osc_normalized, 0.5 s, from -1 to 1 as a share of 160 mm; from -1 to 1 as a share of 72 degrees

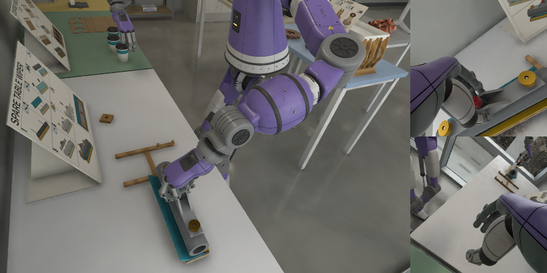R 378 -304 914, -1 0 -100, -10 99 0, 41, tips 16 19 124, 24 75 125, 6 74 125, -10 40 66. L 449 493 892, -1 -1 -100, -100 0 1, 26, tips 15 -23 124, 24 -64 126, 6 -64 125, -10 -43 56. Base. Camera 615 851 1428, -39 -64 -66, -90 43 11

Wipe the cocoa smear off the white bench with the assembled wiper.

[0.000, 0.000, 0.000, 0.000, 0.000, 0.000, 0.15, 0.000, 0.000, 0.000, 0.000, 0.000, 0.000, 0.000, 0.000, 0.000, 0.000, 0.000, 0.000, 0.004, 0.006, -0.082, 0.001, -0.001, 0.003, 0.77, 0.000, 0.000, 0.000, 0.000, 0.000, 0.000, 0.000, 0.000, 0.000, 0.000, 0.000, 0.000, 0.000, 0.000, 0.000]
